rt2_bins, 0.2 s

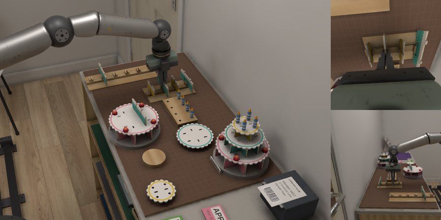R 775 78 64, 5 0 -100, 100 0 5, 3. Base. Camera 268 -1200 1004, 30 73 -62, 93 -37 1

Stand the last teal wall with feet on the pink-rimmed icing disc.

0 123 123 150 128 128 128 254 128 128 128
